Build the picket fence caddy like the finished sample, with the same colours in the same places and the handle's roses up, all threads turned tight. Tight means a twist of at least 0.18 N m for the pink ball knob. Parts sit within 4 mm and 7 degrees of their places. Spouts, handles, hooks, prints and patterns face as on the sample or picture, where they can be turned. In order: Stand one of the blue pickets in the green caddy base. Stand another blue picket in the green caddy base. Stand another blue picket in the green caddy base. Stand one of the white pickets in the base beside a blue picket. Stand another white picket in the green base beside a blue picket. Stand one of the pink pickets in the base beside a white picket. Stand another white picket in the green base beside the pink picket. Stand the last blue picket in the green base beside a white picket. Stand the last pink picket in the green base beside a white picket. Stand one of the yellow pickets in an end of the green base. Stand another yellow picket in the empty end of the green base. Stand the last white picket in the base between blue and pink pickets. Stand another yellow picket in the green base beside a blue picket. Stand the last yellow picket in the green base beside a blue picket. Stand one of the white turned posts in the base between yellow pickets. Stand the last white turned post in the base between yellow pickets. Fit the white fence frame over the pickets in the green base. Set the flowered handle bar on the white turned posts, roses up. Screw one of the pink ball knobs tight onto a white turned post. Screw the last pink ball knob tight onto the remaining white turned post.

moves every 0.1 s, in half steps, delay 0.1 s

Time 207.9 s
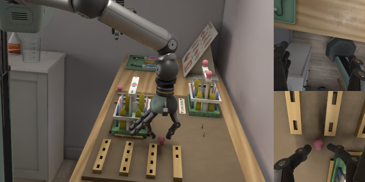C519 R529649566500600500400500494033t500474645i523601630m500524646r477601631e466538553 L481604775500600501501501400126t500576645i523426647m500426647r477426647e419518809

R496512500t500505500m500496500
Rt500505500m500496500
R498500499t500505500m500496500
Rt500505500m500496500
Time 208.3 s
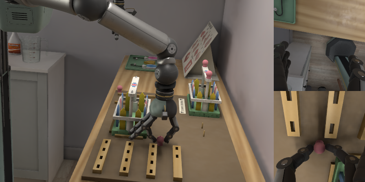C519 R529652566500600500400500494024t500479645i523601630m500520646r477601631e466540554 L481604775500600501501501400126t500576645i523426647m500426647r477426647e419518809

Rt500503499i500501499m500495499
Rt500510496i500499501m500483494r500499501
R498498499t500517492i500496504m500472487r500496503
R497484501t500520491i500493506m500470485r500493506
R497464501t500521491i500492506m500469485r500493505
R498432499r500494505
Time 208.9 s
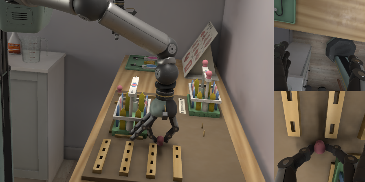C519 R529651566500600500400500494018t500482644i523598634m500518646r477597634e466540554 L481604775500600501501501400126t500576645i523426647m500426647r477426647e419518809

R496408500i500494504r500493505
R487396507500494500500i500494504r500493504
R473400515499484502500i500493504r500496503
R457408524499474502500r500496502
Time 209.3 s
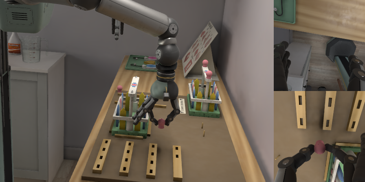C519 R529633567500600500400500492018t500482644i523590639m500518646r477589640e462531550 L481604775500600501501501400126t500576645i523426647m500426647r477426647e419518809

R442414534502464501500i500496502r500496502e461452472
R432420540502458501500i500496502r500498501e460456473
R428424543499456502500i500495502r500497501e464452482
R425442545499452502500t500520492r500497502e467458486
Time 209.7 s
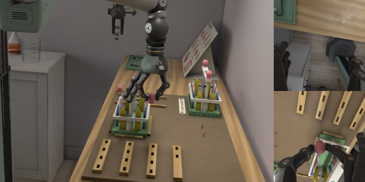C519 R517614574501600500405501468018t500482644i523584642m500518646r477584642e454520543 L481604775500600501501501400126t500576645i523426647m500426647r477426647e419517809

R424460547501450503500i500496502e469472485
R439486537501462503500r500497501e481490489
R460504523502476501500i500498501r500499500e493500496
R481506510502488501500
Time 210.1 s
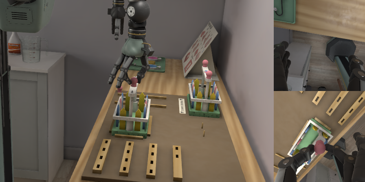C519 R502606583500600500421500439018t500482644i523579645m500518646r477581644e446514540 L481604775500600501501501400126t500576645i523426647m500426647r477426647e419518809

R492502502m500469484r500498501
hold
hold
R498500499
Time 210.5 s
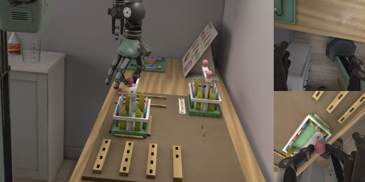C519 R500607584500600500424500435018t500482644i523577645m500518646r477579645e446515539 L481604775500600501501501400126t500576645i523426647m500426647r477426647e419518809

R501502498
R505504496
R507506495
R507506495499500502500
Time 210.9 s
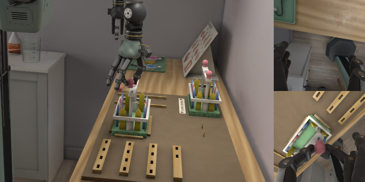C519 R501607584500600500424500435018t500482644i523577645m500518646r477579645e446515539 L481604775500600501501501400126t500576645i523426647m500426647r477426647e419518809

R506504494
R506504494
R502506496
R499508497
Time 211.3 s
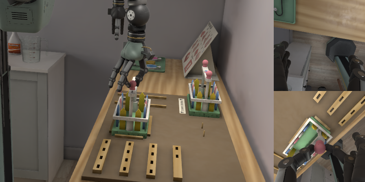C519 R503609583499600500424499435018t500482644i523577645m500518646r477579645e448515540 L481604775500600501501501400126t500576645i523426647m500426647r477426647e419518809

R498510499
R498510499
hold
hold
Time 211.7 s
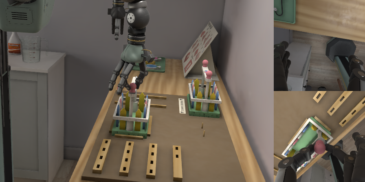C519 R503611583499600500424499435018t500482644i523577645m500518646r477579645e448516540 L481604775500600501501501400126t500576645i523426647m500426647r477426647e419518809

hold
hold
hold
hold
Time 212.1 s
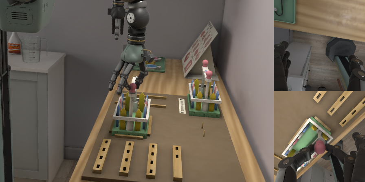C519 R503611583499600500424499435018t500482644i523577645m500518646r477579645e448516540 L481604775500600501501501400126t500576645i523426647m500426647r477426647e419518809

hold
hold
hold
hold
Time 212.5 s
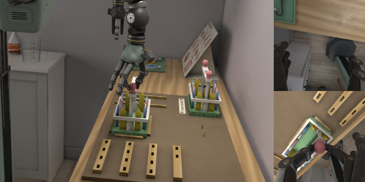C519 R503611583499600500424499435018t500482644i523577645m500518646r477579645e448516540 L481604775500600501501501400126t500576645i523426647m500426647r477426647e419518809

hold
hold
hold
hold
R498500499500502500500
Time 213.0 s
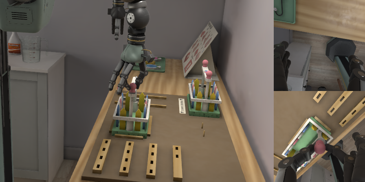C519 R503611583499600500424499435018t500482644i523577645m500518646r477579645e448516540 L481604775500600501501501400126t500576645i523426647m500426647r477426647e419518809

R498500499500512500500t500522490m500466482
R498500499500524500500m500465481
R498500499500542500500
R498500499498560499500
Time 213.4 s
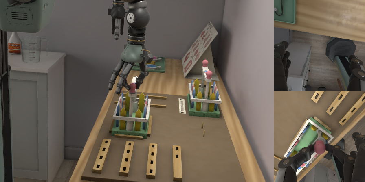C519 R503611583499600500419499442018t500482644i523577645m500518646r477579645e448517540 L481604775500600501501501400126t500576645i523426647m500426647r477426647e419518809

R497500496498584499500
R497500496500600500500e504504502
R497500496500608500500
R496500498498612499500e503492504
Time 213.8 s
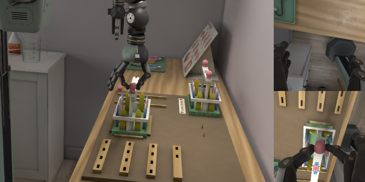C519 R503611582499600500400499496018t500482644i523577645m500518646r477579645e448518539 L481604775500600501501501400126t500576645i523426647m500426647r477426647e419518809

R496500498498610499500
R495500497500610500500e502500501
R495500497500610500500
R494500499500612500500
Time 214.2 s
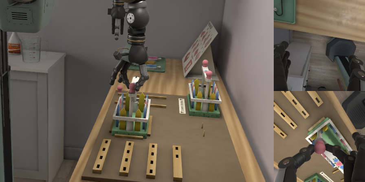C519 R503611582499600500429500571018t500482644i523577645m500518646r477579645e448518539 L481604775500600501501501400126t500576645i523426647m500426647r477426647e419518809

R494500499500612500500e503494504
R496500500500612500500
R496500500498610499500e504496505
R495500502498610499500
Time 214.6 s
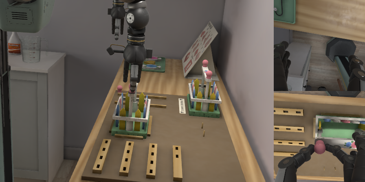C519 R502611582499600500505500600018t500482644i523577645m500518646r477579645e448518539 L481604775500600501501501400126t500576645i523426647m500426647r477426647e419518809

R495500502500612500500
R495500502501612498500e503494504
R496500503498610499500
R496500503498610499500e506496506
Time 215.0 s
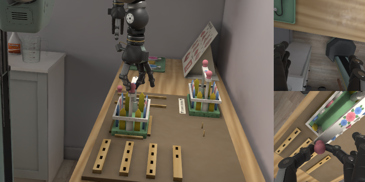C519 R502611582499600500576501565018t500482644i523577645m500518646r477579645e447518539 L481604775500600501501501400126t500576645i523426647m500426647r477426647e419518809

R496500503500612500500
R496500503501610498500
R498500504501596498500
R498500504500576500500e505500503
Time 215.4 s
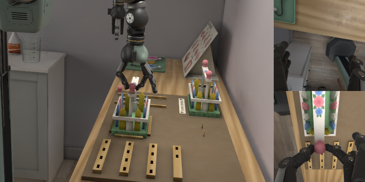C519 R502611582499600500599501488018t500482644i523577645m500518646r477579645e447519539 L481604775500600501501501400126t500576645i523426647m500426647r477426647e419518809

R499500502500542500500
R499500502500514500500
hold
hold
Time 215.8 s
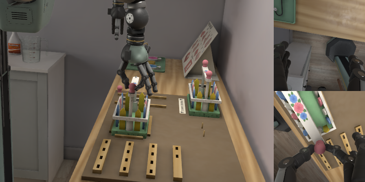C519 R502611582499600500589501454018t500482644i523577645m500518646r477579645e448519539 L481604775500600501501501400126t500576645i523426647m500426647r477426647e419518809

R498498499500500500500
hold
hold
hold
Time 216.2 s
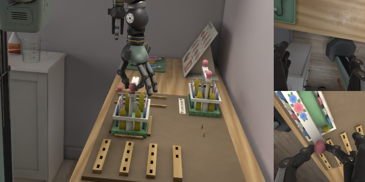C519 R502611582499600500589501454018t500482644i523577645m500518646r477579645e448519539 L481604775500600501501501400126t500576645i523426647m500426647r477426647e419518809

hold
R497500501500498500500t500512496m500481493
R499500502500494500500t500501500m500499500
R499500502500494500500t500499500m500501500
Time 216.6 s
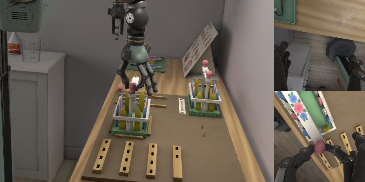C519 R502611582499600500589501454018t500482644i523577645m500518646r477579645e448519539 L481604775500600501501501400126t500576645i523426647m500426647r477426647e419518809

R499500502500492500500
R499500502500478500500t500499500
R498500499501456498500m500500499
R498498499501428498500t500495500i500502499m500504500r500502499
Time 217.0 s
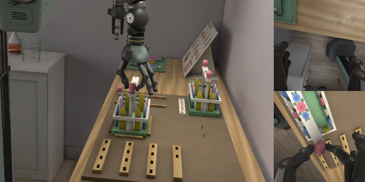C519 R502611583499600500593501463022t500480645i523577645m500520647r477579645e448519539 L481604775500600501501501400126t500576645i523426647m500426647r477426647e419518809

R497498501500404500500t500492500i500513493m500507500r500512493e503490504
R497498501500394500500t500491499i500514492r500514492
R497498501502390501500t500495500i500514492m500503500r500515491
R497498501501390503500t500499500i500513491r500513491e507488508
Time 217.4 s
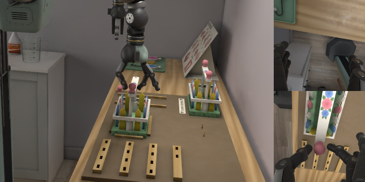C519 R502611583500600500596501527034t500474645i523587641m500525646r477587640e448518539 L481604775500600501501501400126t500576645i523426647m500426647r477426647e419518809

R498500499500390500500i500511492m500499500r500510492
R498498499500390500500i500508494e505488507
R496498500500390500500
R496498500502390501500i500502498r500504497e503488506
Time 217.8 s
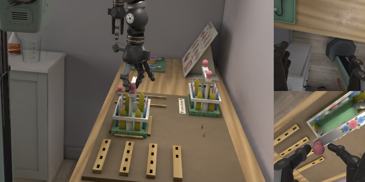C519 R502611583499600500546501589036t500473645i523601631m500526646r477600632e448516540 L481604775500600501501501400126t500576645i523426647m500426647r477426647e419518809

R496500498502390501500
R498498499500390500500
R496500498500390500500i500503497r500501499e503488506
R496500498500390500500
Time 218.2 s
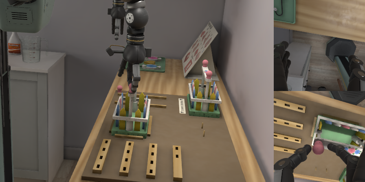C519 R502611583499600500466500594035t500473645i523600631m500526646r477602629e448514541 L481604775500600501501501400126t500576645i523426647m500426647r477426647e419518809

R498498499500388500500
R498498499502390501500e506486510
R498498499502390501500e504500502
R498498499500390500500
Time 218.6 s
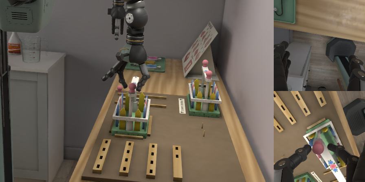C519 R502611583499600500408499539035t500473645i523600631m500526646r477603629e448511542 L481604775500600501501501400126t500576645i523426647m500426647r477426647e419518809

R496500498500392500500
R496498498500390500500
R498498499502388501500e502504501
R498498499502388501500
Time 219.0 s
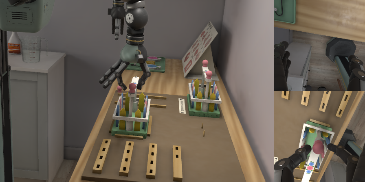C519 R502611582499600500408499460035t500473645i523600631m500526646r477603629e448511541 L481604775500600501501501400126t500576645i523426647m500426647r477426647e419517809

R498500499500390500500
R498498499500388500500
R500498500500388500500
R500498500502390501500e504506500
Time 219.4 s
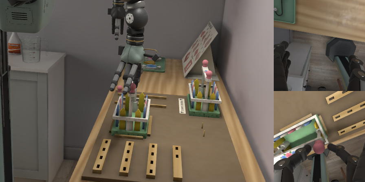C519 R502611582499600500467499405035t500473645i523600631m500526646r477603629e448511542 L481604775500600501501501400126t500576645i523426647m500426647r477426647e419518809

R498500499502392501500
R496500498500408500500
R498498499500426500500
R497498501500458500500
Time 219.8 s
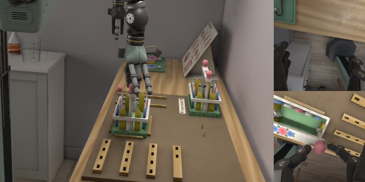C519 R502611582499600500543500410035t500473645i523600631m500526646r477603629e448511541 L481604775500600501501501400126t500576645i523426647m500426647r477426647e419518809

R497498501500484500500
hold
hold
R499498497501504498500t500502500i500502498m500499500
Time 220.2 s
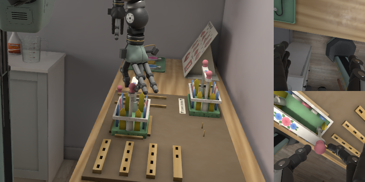C519 R502611583499600500560500420035t500473645i523600631m500526646r477603629e448511542 L481604775500600501501501400126t500576645i523426647m500426647r477426647e419518809

R499498497501506498500t500505500m500495500
R497498496501506498500
R497498496501506498500t500505500m500496500
R499498497501506498500t500505500m500495500
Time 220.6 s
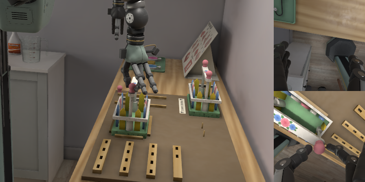C519 R502611582500600500557500418029t500476645i523600632m500522646r477603629e447511541 L481604775500600501501501400126t500576645i523426647m500426647r477426647e419518809

R498498499501510498500t500505500
R498498499500524500500t500499500m500496500
R498500499500544500500t500504499m500495499
R498500499500572500500t500513495i500500499m500481492r500495504e504500502
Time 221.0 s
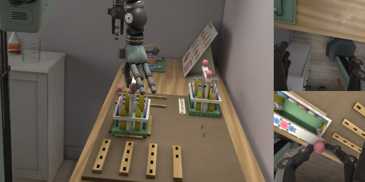C519 R502611582500600501549500413023t500479645i523599632m500519647r477603629e447512540 L481604775500600501501501400126t500576645i523426647m500426647r477426647e419518809

R496500498502594501500t500522491i500497502m500470485r500494505
R496498498502606501500t500525489i500495504m500467482r500494505
R496498498500608500500i500495504m500467482r500494505
R496498498500610500500i500497502r500494505e503508499
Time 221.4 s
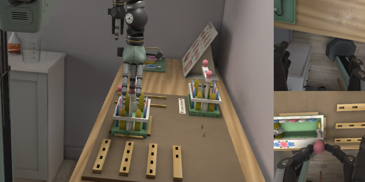C519 R502611582500600501487501401019t500480645i523594637m500517646r477598633e446514540 L481604775500600501501501400126t500576645i523426647m500426647r477426647e419518809

R496498500500610500500i500498502r500493505
R496498500500610500500i500498501r500493504
R496498498500610500500e503506499
R496498498502608501500r500494504
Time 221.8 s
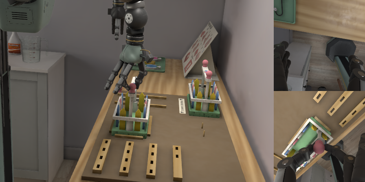C519 R502611582500600501418501442019t500480645i523590639m500517646r477590639e446516539 L481604775500600501501501400126t500576645i523426647m500426647r477426647e419518809

R496498498502608501500r500493504
R496498498500610500500e504504502
R496498500500608500500r500497501
R496498500500608500500r500497501
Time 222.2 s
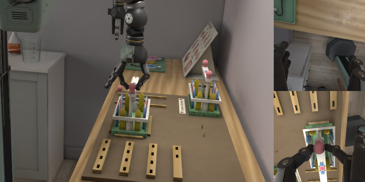C519 R502611582500600501402500520019t500480645i523585643m500517646r477582643e446517539 L481604775500600501501501400126t500576645i523426647m500426647r477426647e419518809

R496500498502610501500
R496500498502610501500r500497501e505504503
R498498499500608500500e504492505
R497498501500610500500e503488504
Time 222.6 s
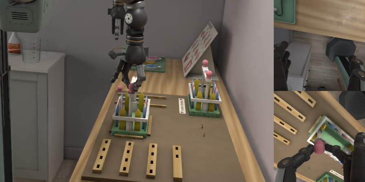C519 R502611582501600501447500585019t500481645i523585643m500517646r477579644e446519538 L481604775500600501501501400126t500576645i523426647m500426647r477426647e419518809

R496498500502610501500
R496498498502610501500
R498500499502608501500e505504503
R498500499500610500500
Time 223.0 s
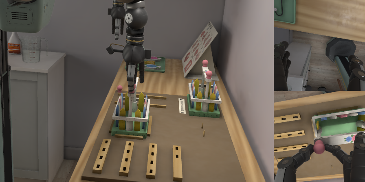C519 R502611582500600501524499597019t500481645i523585643m500517646r477578645e447519538 L481604775500600501501501400126t500576645i523426647m500426647r477426647e419518809

R497498501500610500500e504490505
R497498501501610498500
R497498501501608498500e502502501
R496498498502606501500
